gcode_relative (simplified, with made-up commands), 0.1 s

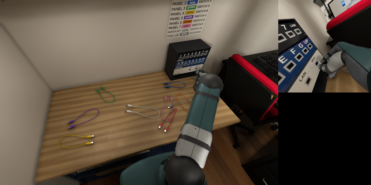R 692 -518 887, 96 -7 -26, -7 -100 0, 1, tips 15 33 124, 17 53 126, 6 43 74. Base. Head -15 49. Camera 16 153 1562, 64 -17 -75, -26 -97 0

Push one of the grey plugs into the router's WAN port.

M100 (thumb) -1.0 -2.5 2.0
M100 (index) -0.8 0.9 2.0
M100 (middle) 0.0 0.0 2.0
